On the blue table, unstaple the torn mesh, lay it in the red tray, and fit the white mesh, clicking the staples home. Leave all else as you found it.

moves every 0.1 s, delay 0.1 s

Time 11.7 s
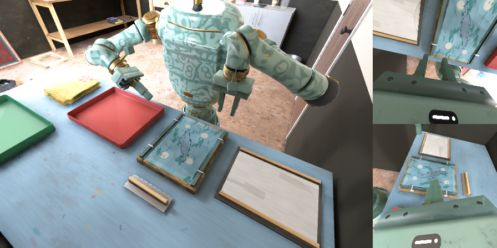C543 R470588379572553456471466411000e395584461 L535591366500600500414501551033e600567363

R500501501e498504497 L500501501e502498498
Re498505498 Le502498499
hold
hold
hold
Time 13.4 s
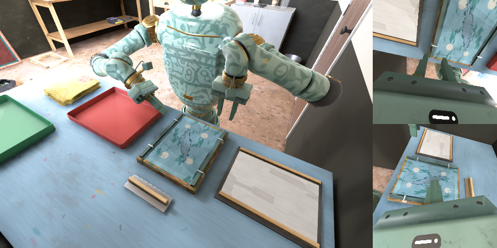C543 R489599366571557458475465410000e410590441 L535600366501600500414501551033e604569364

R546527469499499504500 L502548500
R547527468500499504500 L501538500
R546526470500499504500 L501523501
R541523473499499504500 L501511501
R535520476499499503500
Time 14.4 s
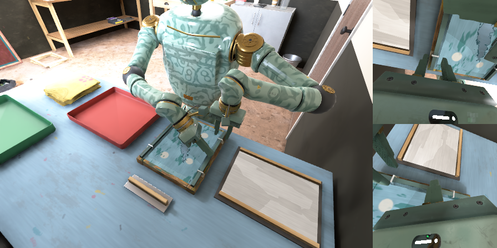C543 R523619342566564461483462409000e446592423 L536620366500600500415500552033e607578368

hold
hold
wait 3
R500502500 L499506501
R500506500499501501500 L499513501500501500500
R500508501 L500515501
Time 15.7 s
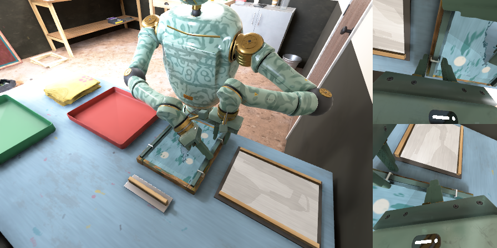C543 R523623342565564459482460410000e446594424 L535627367499600500415499553033e608581369

hold
hold
L500500499500500500467
hold
hold
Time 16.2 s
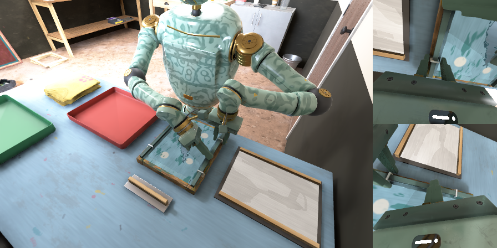C543 R523623342566563459482460410000e446595424 L535628367499600500415499553020e608582369

hold
R500510500
L500498500
L500497500
L500496500
L500494500
hold
L500498499
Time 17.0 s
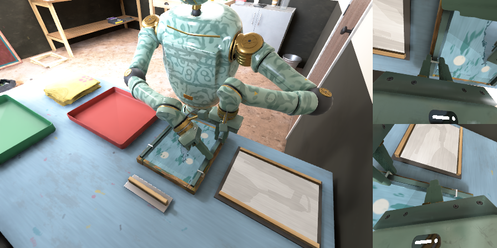C543 R523623342566563459482460410000e446595424 L535626367499600500415499553020e608581369

hold
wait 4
L501501499
hold
hold
hold
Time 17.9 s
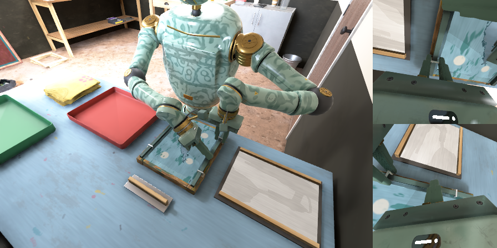C543 R523623342566563459482460410000e446595424 L535626367499600500415499553020e608581369

R500506500 L500494499
R500501500 L500489499
R500495500 L500487500
R498491502 L500487498501501500500
R487491513 L497490488500507500500
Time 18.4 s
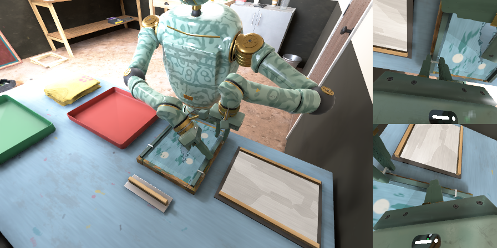C543 R523622342565564459482461410000e446594423 L535622366499600500415499553020e608579368

R473496526 L493494475500515500500
R464501537 L487496459500524500500
R467501542501500500500 L483497447499531500500e471514488
R492501530 L477498443499536500500e461518486
R516501514501499499500 L471499443499538500500e451517485
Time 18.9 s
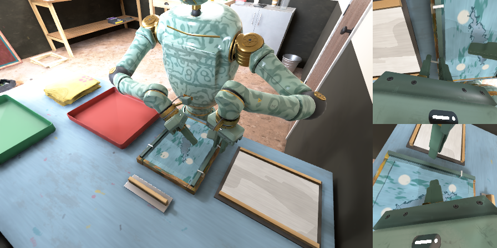C543 R510620359565564459482461410000e426597433 L528619343499600502449498586020e595583363

R525501503 L463500446498539500500e444511485
R520500499501500500500 L455501450498539500500e438503486
R510500499 L446500455498539500500e429500490
R503500500 L440501459498539501500
L440503467498535501500
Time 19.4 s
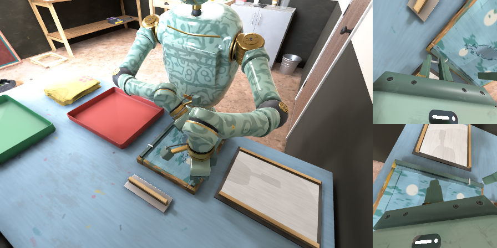C543 R519621359565564460482462409000e431598430 L503619317500600502518498598020e559585357

L446504474498530501500
L459503483498522500500
L472503489497515500500
L486501494497508500500
hold
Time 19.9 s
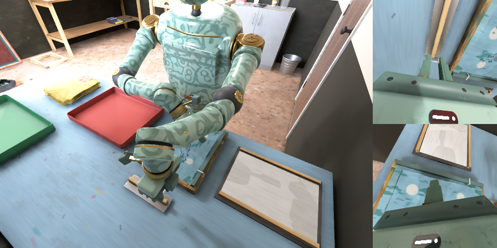C543 R519621359565564460482462409000e431597430 L484621309501600501552499585020e531576362

hold
L500500500
hold
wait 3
L500499501
L500498502
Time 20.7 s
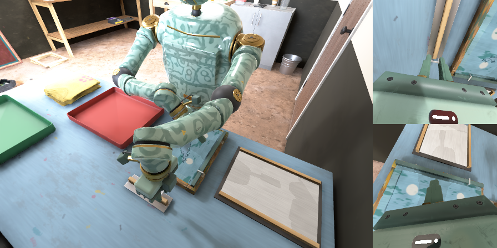C543 R519621359565564460482462409000e431598430 L483621308501600500552500585020e531576362

hold
hold
hold
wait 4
L499503501500500501500
L499507502
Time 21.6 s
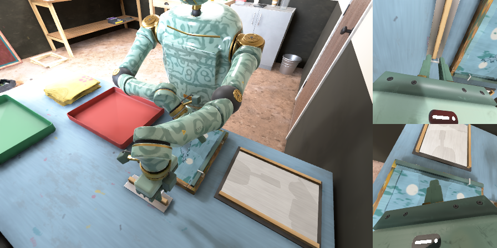C543 R519621359565564460482462409000e431598430 L483621309501600500552500585020e531576362

L499510502500500501500
L499511502
L500512501
L501512500
L500510500
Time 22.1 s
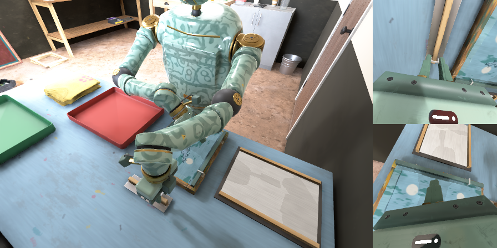C543 R519621359565564460482462409000e431598430 L483627309499600500552500585020e532580362

L500508501
L500506501
L500504501
hold
hold
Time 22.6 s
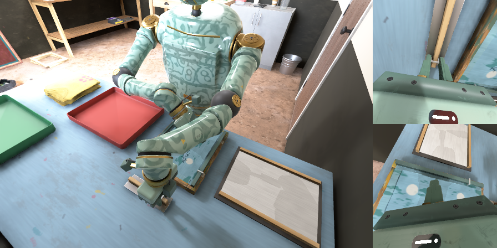C543 R519621359565564460482462409000e431598430 L483630309499600500552500585020e532581363

hold
L501500500500500500513
R503499499
R504499498
R503499499 L500499501e503495498
R501500500 Le505492496
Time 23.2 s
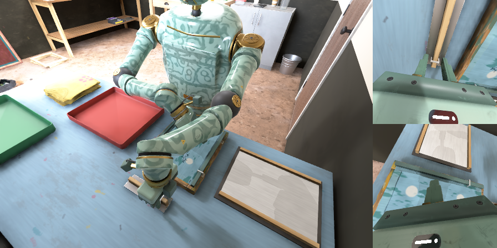C543 R520621358565564460482462409000e432597430 L483631309499600500552500585033e532581363

Le505490496
L500499500e505490496
Le505490496
Le504491497
R501499500 L500497500e502490498
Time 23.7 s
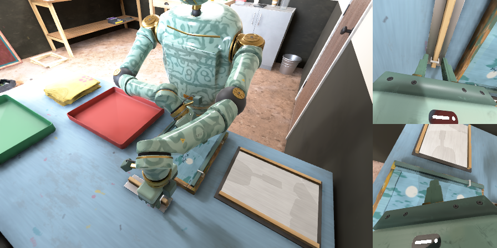C543 R520621358565564460482462409000e432597430 L483631309500600500552500585033e535575360

R504499499 L501494500500499501500e503491498
R508499496 L501491500e503493498
R511499494 L500488501500500500500e501494498
R511500494 L500486501500501500500
R511499494 L504487503500507500500
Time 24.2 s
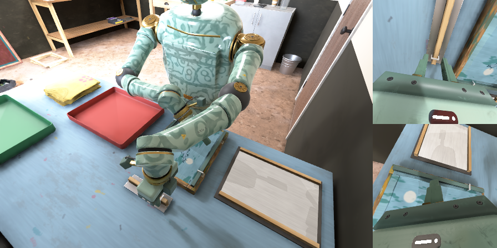C543 R523621356565564460482462409000e436597428 L483627309499600500552501586033e536572359

R512499494 L510490507500514500500
R512499495 L517492512500523500500
R509500495 L522493515500531500500
R506499496 L525493517501536500500
R505499498 L526493518501539499500
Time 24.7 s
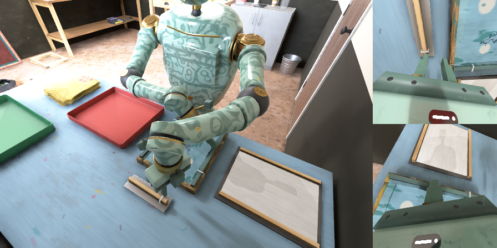C543 R529621353565564460482462409000e442596425 L492621315499600500584501554033e553574355

L526494519501540499500
L526494519501540500500
L527496519500539500500
L527497519500539500500
L525498517501536499500
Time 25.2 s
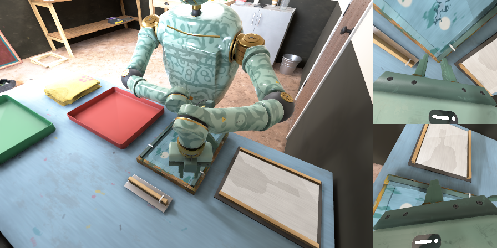C543 R529621353565564460482462409000e443596425 L506619325499600499599500484033e571577355

L521499515501531499500
L515500511501524500500
L510501507501516500500
L505501504500508500500
hold
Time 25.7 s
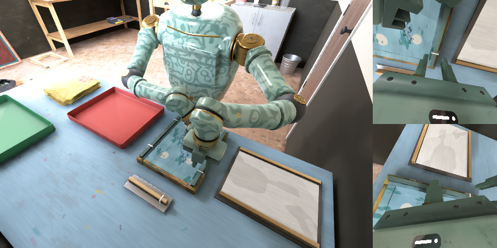C543 R529621353565564460482462409000e443596425 L513619330500600500585500448033e579579357

hold
hold
hold
hold
hold
R500499501
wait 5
R500502500499500500500 L501505501
R500504500 L501512502
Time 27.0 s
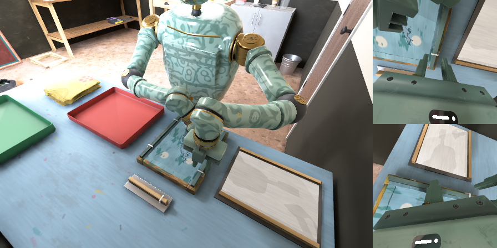C543 R529621353565564460482462409000e443596425 L513620330500600500585500448033e579580357

R500505500499499500500 L500514502
R500505500 L500512501500501500500
R500506500 L500509501
R501506501 L500507500
R501508501 L500504500
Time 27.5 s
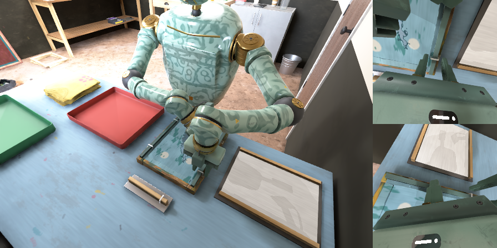C543 R529623353566564460483461410000e443597426 L513626330500600500585500448033e580583358

R500510501 L500503500
hold
R501510501501500502500
L501499500500500500467
L501499500
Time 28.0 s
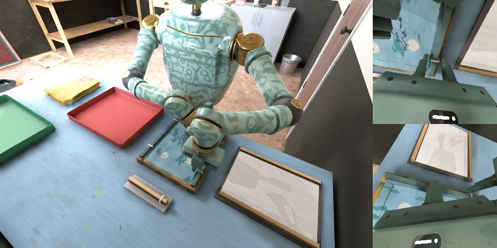C543 R529623353567562459482460410000e443598426 L513627331500600500585500447033e580584358

hold
L500500499
hold
L500499499
L500497499
L500496499
L500495499500500500500
L500494499
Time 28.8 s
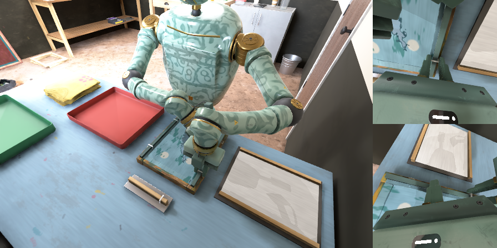C543 R529623353566562459482459410000e443598426 L513626331500600500585500448020e580583358

L500498500
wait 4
L501500499
hold
hold
hold
R501505501 L500495499
R501501501 L500490499
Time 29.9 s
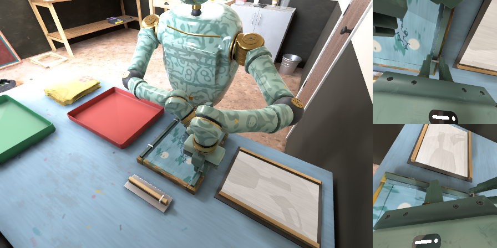C543 R529623353566562459482460410000e443598426 L513625330500600500585500447020e580583357

R501495501 L501487500
R499490502 L499487500500499500500
R489490508 L494490498500492500500
R476494515 L488494495500485500500
R461496523e458501517 L480497491500476500500
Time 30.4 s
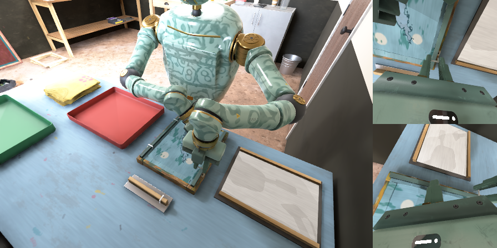C543 R525620356565564459483460410000e437597428 L511619329500600500591500457020e577578356

R450497531501500500500 L475497487500468500500
R442499536 L471498486500464500500
R440500538501500499500 L470499486499462500500
R445501535 L470500485499461500500
R453503530 L470501484499461501500
